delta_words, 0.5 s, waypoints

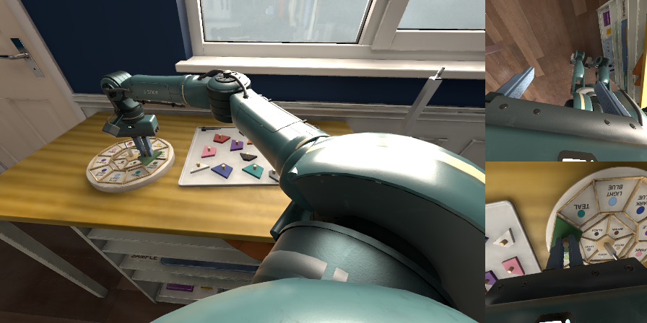R -309 365 479, 0 100 -1, -100 0 -9, 10. L -386 23 -179, 0 100 0, 61 0 79, 110. Base. Head -52 40. Camera 447, 0 64 77, 100 0 0

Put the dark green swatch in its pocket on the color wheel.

R left 6 down 14 tipaway 0 close 10 B500500500
